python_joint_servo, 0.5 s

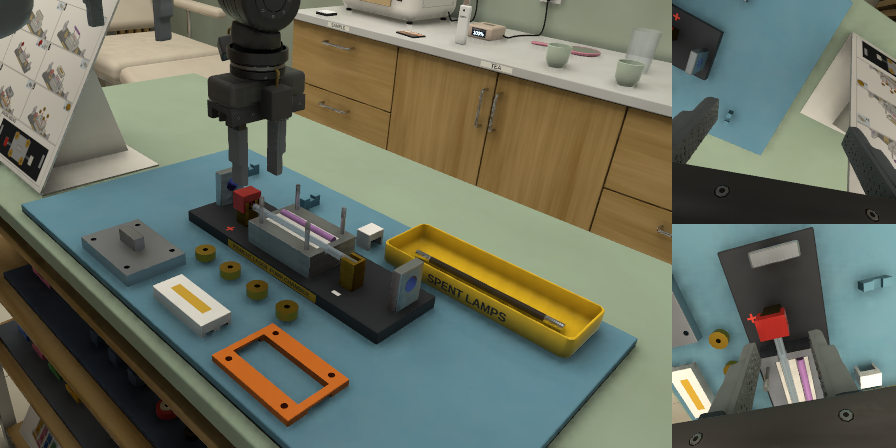R joints 107 11 -118 75 -70 22 -101, 612 -148 955, 1 0 -100, 96 -26 1, 44. L joints 121 -7 -128 54 -76 48 146, 626 71 1098, 0 0 -100, 0 100 0, 110. Torso joints 713. Camera 50 -554 1258, 78 40 -48, 49 -87 7
right.servo_j([1.868, 0.188, -2.059, 1.301, -1.230, 0.388, -1.766])
right.gripper.move(0.044)
left.servo_j([2.106, -0.121, -2.228, 0.937, -1.322, 0.845, 2.555])
left.gripper.move(0.110)
torso.move(0.713)

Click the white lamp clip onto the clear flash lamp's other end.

right.servo_j([1.865, 0.253, -2.197, 1.074, -1.210, 0.502, -2.051])
left.servo_j([2.106, -0.122, -2.229, 0.936, -1.322, 0.846, 2.554])
